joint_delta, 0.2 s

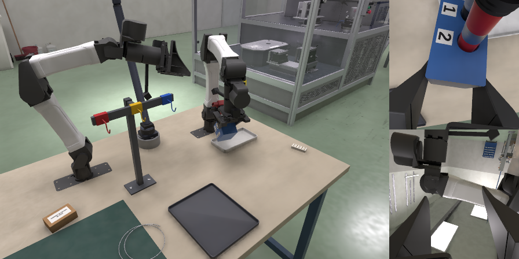R joints 73 -18 99 24 91 -19, 192 73 1208, 30 92 -24, -92 22 -31, 75. L joints 21 -5 107 79 93 2, 247 234 982, -1 5 -100, 34 94 5, 60. Camera 920 -380 1493, -71 49 -51, 57 82 -1

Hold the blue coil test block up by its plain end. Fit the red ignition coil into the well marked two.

L537513508502556422490
